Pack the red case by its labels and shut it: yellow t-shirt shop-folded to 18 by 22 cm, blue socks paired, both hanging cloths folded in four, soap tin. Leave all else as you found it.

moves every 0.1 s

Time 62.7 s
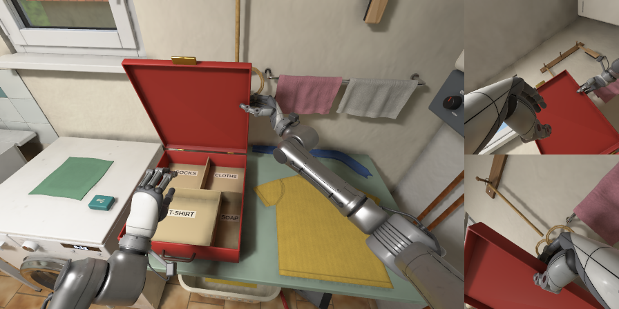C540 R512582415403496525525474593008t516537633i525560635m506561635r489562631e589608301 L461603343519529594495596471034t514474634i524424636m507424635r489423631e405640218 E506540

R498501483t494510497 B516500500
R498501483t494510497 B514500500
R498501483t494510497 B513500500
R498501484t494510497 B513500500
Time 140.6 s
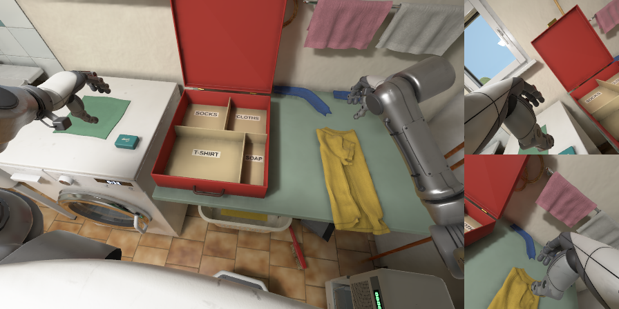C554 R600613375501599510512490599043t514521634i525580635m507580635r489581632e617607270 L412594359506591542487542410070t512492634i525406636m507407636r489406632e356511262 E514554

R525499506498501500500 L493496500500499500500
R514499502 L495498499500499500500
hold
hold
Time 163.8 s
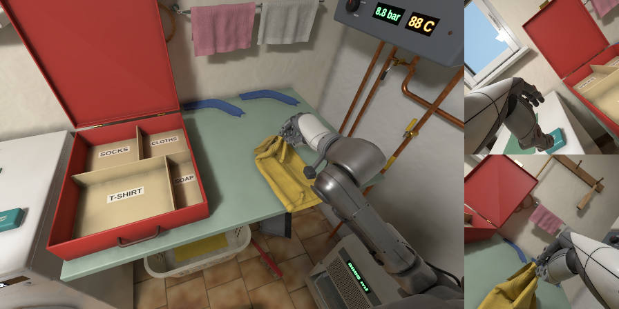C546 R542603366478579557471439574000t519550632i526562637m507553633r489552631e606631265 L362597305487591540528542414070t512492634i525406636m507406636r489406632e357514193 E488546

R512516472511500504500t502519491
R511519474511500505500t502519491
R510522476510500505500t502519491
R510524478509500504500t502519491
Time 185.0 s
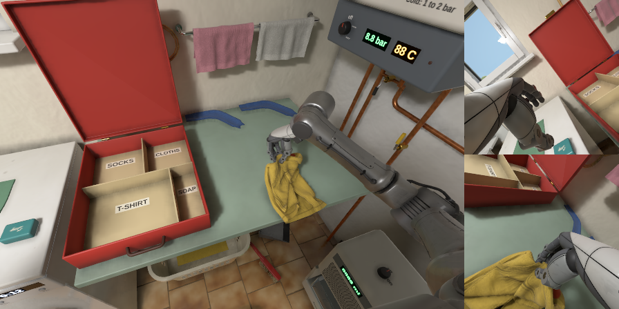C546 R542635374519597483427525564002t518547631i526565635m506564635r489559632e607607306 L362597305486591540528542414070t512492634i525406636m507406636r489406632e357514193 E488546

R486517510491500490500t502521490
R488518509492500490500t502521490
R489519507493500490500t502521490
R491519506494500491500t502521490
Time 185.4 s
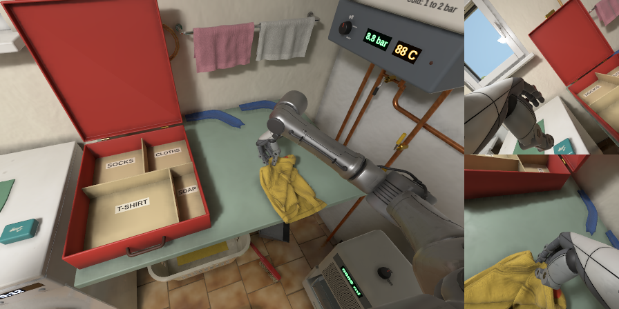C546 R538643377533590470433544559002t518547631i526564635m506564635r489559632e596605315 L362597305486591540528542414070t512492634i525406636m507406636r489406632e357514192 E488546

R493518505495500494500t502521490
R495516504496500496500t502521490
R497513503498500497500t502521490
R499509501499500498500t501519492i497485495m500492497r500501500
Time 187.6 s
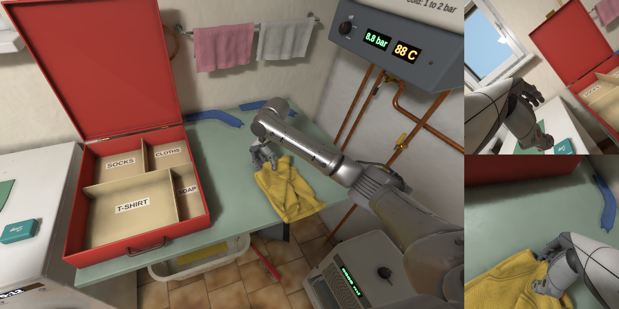C546 R535651379540584464437554556037t514524634i525577635m506577636r488577632e588605319 L362597305486591540528542414070t512492634i525406636m507406636r489406632e357514192 E488546

R499498500
R498496501
R498496501
R500496500
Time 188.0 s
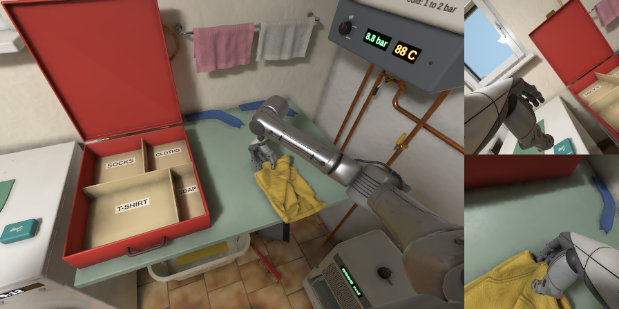C546 R534650380540584464437554556037t514524634i525577635m506577636r488577632e587604320 L362597305486591540528542414070t512492634i525406636m507406636r489406632e357514192 E488546

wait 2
Rt500501500i500498500m500498500r500498499
Rt500502500m500499500r500497499
Rt501512498i499493499m500496499r500494500
Rt500502500i500499500m500499500r500499500
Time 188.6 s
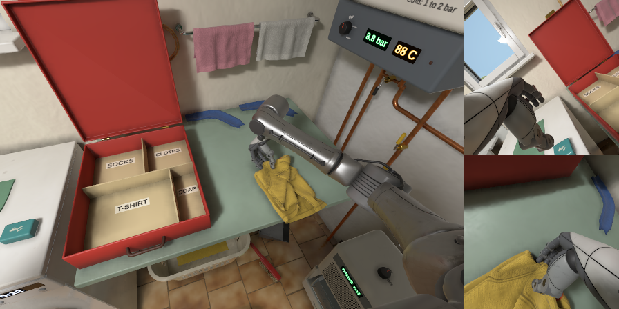C546 R534650380540584464437554556031t515527634i525574635m506575635r489574631e587604320 L362597305486591540528542414070t512492634i525406636m507406636r489406632e357514192 E488546

Rt500506499i500496499m500497499r500498500
R501500500t499497501i501500500m500499500
Rt500501500i500499500r500498500
Rt501512497i499493499m500496499r500496500
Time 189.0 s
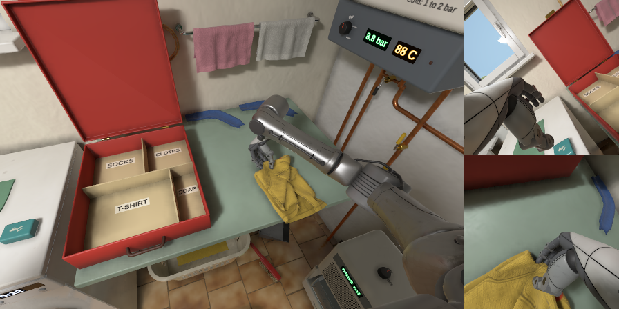C546 R534650380540584464437554556026t515530634i525572635m506573635r489572631e587604320 L362597305486591540528542414070t512492634i525406636m507406636r489406632e357514192 E488546

Rt500501500i500499500m500498500r500499500
Rm500500501r500497500
R501500499t500505499i500497499m500498500r500497500
Rt502520494i499489497m500494498
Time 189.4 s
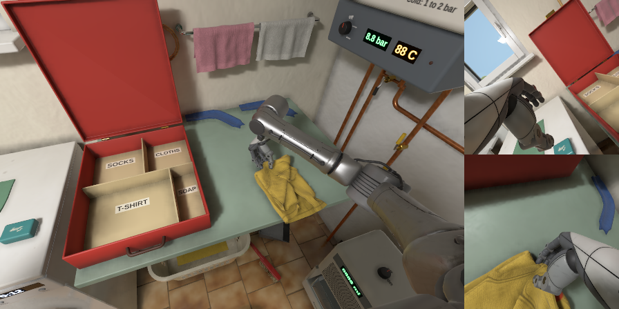C546 R534650380540584464437554556021t516533633i525569635m506571635r489568631e587604320 L362597305486591540528542414070t512492634i525406636m507406636r489406632e357514192 E488546

Rt503528489i498485495m500491496r500498500
Rt498492503i500504502m500500501r500502500
Rt498496502i500501501m500501501r500499500
Rt499507498i500494499m500498500r500497500
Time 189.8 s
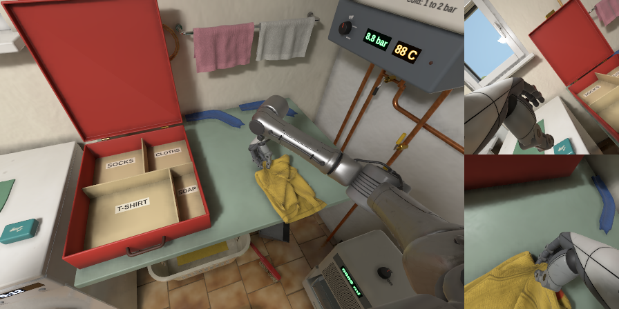C546 R534650380540584464437554556010t517540633i524566635m506567635r489568631e587604320 L362597305486591540528542414070t512492634i525406636m507406636r489406632e357514192 E488546

Rt502524490i499486495m500492497r500495500
R501500499t502522490i499487495r500496500
Rt501519491i498488495m500494498r500497500
R501500499t501519491r500498500
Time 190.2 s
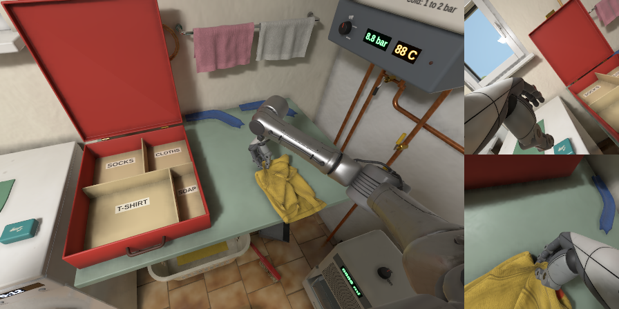C546 R534650380540584464437554556000t518547631i524562634m507563633r489562631e587604320 L362597305486591540528542414070t512492634i525406636m507406636r489406632e357514192 E488546

Rt501519491i498487495m500494498
R501500499t501519491r500499500
Rt501519491i498486495r500498500
Rt501520491m499494498
Rt502520491m499493498
Rt502520491i498485495
Rt502521490i498485494r500499500
Rt502521490i498484494m500493497
Rt502522490r500499500
Rt502522490r500499500
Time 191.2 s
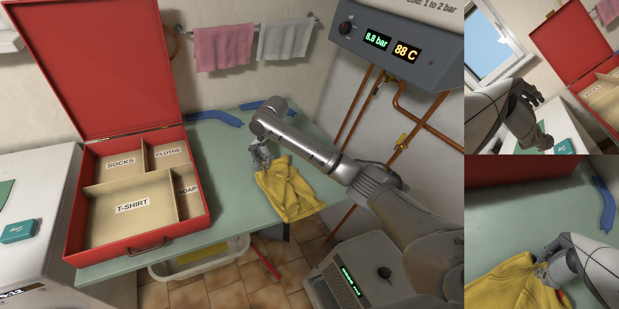C546 R534651380540584464437554556000t518548632i526562635m506561634r489558631e587604320 L362597305486591540528542414070t512492634i525406636m507406636r489406632e357514192 E488546

Rt502522490m500493497
R501498499t502522489m500492497r500499500
R503492498501500501500t502522489r500499500
R506485496503500503500t502522489i496484493
R508482494505500505500t502522490
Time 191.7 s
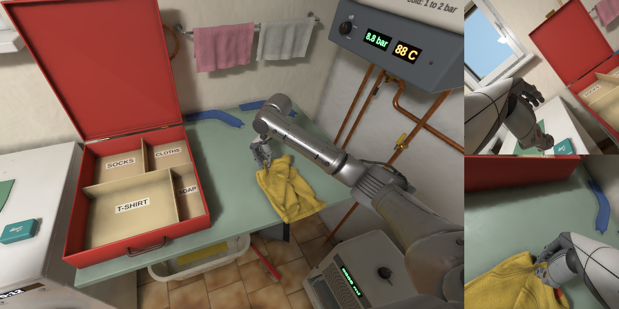C546 R535647379538586467435550557000t518548632i525562635m507561634r489557631e590604319 L362597305487591540528542414070t512492634i525406636m507406636r489406632e357514192 E488546

R509482494505500507500t502522489
R509484493506500508500t502522489i497483493
R510486493506500508500t502522489
R509489493505500506500t502522489
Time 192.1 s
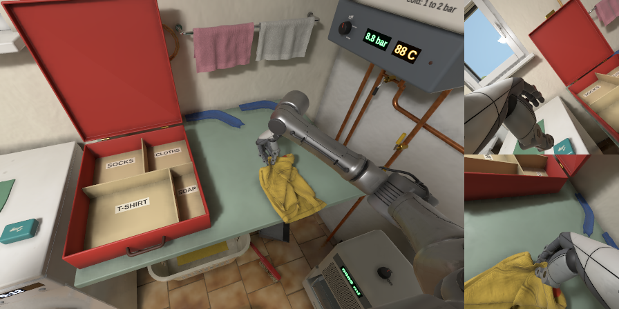C546 R538640377528593475430537561000t518548632i525562635m507561635r489557631e598605313 L362597305486591540528542414070t512492634i525406636m507406636r489406632e357514192 E488546

R507492495504500504500t502522489
R504496497t502522489r500499500
R502498499500500501500t502522489
Rt502522489
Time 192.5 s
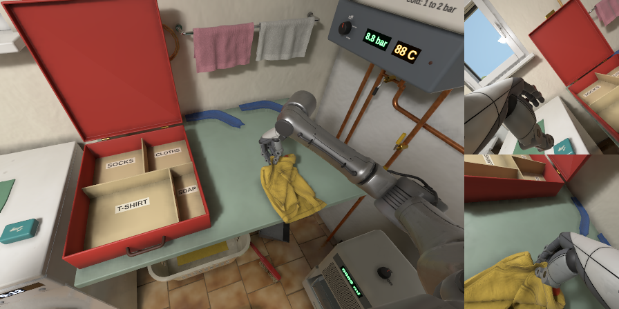C546 R539639376525594477429534562000t518548632i525562635m507561635r489556631e602606311 L362597305486591540528542414070t512492634i525406636m507406636r489406632e357514192 E488546

Rt502522489
Rt502522489
R502498498501500501500t502522489
R507491495504500505500t502522489
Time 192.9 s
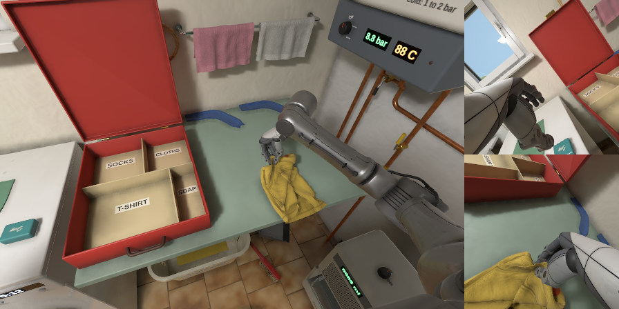C546 R539638376524595478429532562000t518548632i525562635m507561635r489556631e602606310 L362597305486591540528542414070t512492634i525406636m507406636r489406632e357514192 E488546

R513483491508500509500t502522489
R516480488510500512500t502522489
R518482487510500512500t502522489
R518486487510500512500t502522489
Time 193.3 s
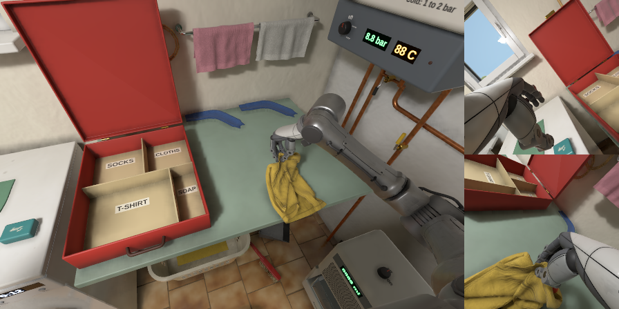C546 R545631372508599493425511566000t518548632i525563635m507561635r489556631e612608300 L362597305486591540528542414070t512492634i525406636m507406636r489406632e357514192 E488546

R518488487510501512500t502522489
R519491485509501512500t502522489
R520492484509502511500t502522489
R519494485509502510500t502522489
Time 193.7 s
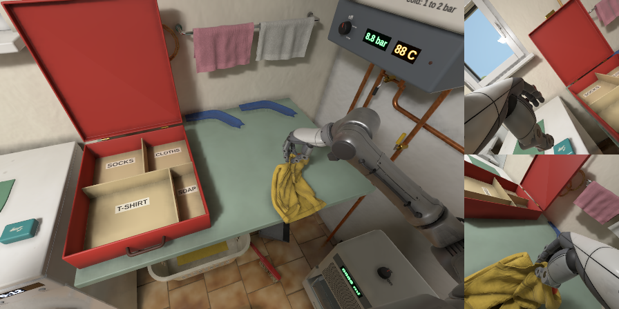C546 R552627366491599508427488567000t518548632i525563635m507561635r489556631e622611283 L362597305487591540528542414070t512492634i525406636m507406636r489406632e357514192 E488546

R518496486509502510500t502522489
R515498488507501508500t502522489
R512499490505501506500t502522489
R507500495t502522489
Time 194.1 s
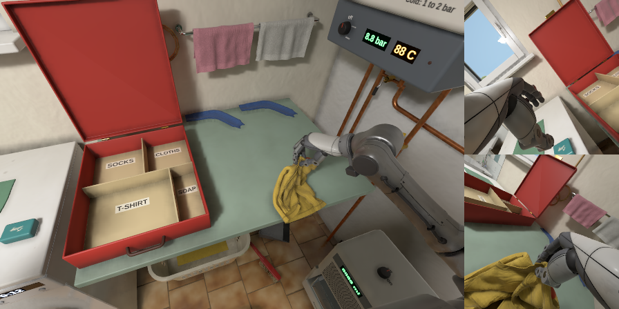C546 R557626363481597517430474567000t518548632i525563635m507561635r489556631e625615268 L362597305486591540528542414070t512492634i525406636m507406636r489406632e357514193 E488546

R503500498501500501500t502522489
Rt502522489
Rt502522489
Rt502522489
Rt502522489
R500499499t502522489
Rt502522489
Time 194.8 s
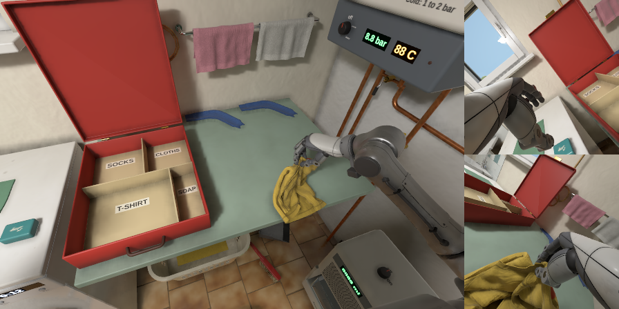C546 R557626363481596518430474566000t518548632i525563635m507561635r489556631e626615267 L362597305486591540528542414070t512492634i525406636m507406636r489406632e357514193 E488546

R500499499t502522489
Rt502522489
Rt502522489
Rt502522489
R495501503498500498500t502522489
R485505510495499495500t502522489
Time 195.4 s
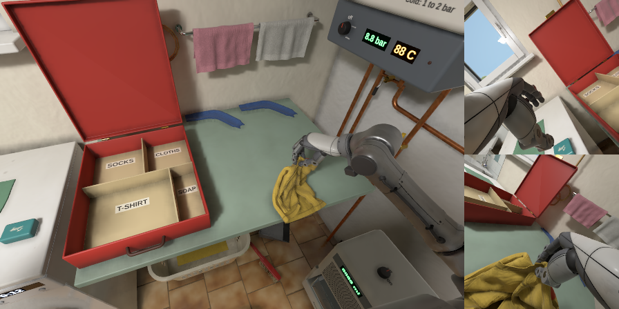C546 R556627364483597516429477567000t518548632i525563635m507561635r489556631e625615269 L362597305486591540528542414070t512492634i525406636m507406636r489406632e356514193 E488546

R479508516493498492500t502522489
R477511518493498491500t502522489e481498541
R478512517493498492500t502522489e478499538
R479513515494499493500t502522489
